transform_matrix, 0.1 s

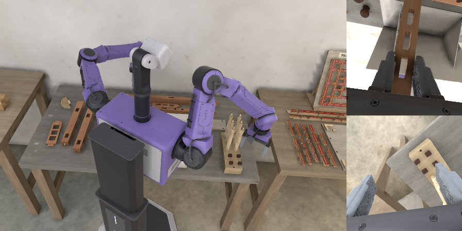R 352 -414 279, 0 0 -100, 0 100 0, 94. L 426 311 270, -65 -36 -67, 49 -87 0, 31. Base. Camera -594 -471 1276, 64 33 -69, 52 -85 7
right matrix: -1.000 0.000 0.000 0.352 0.000 1.000 0.000 -0.414 0.000 0.000 -1.000 0.279; gripper: 0.094
left matrix: 0.584 0.489 -0.648 0.426 0.327 -0.872 -0.363 0.311 -0.743 0.000 -0.669 0.270; gripper: 0.031
base: 0.000 0.000 0.000

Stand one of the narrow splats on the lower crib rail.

left matrix: 0.591 0.489 -0.642 0.427 0.333 -0.872 -0.358 0.311 -0.735 -0.002 -0.678 0.262; gripper: 0.021
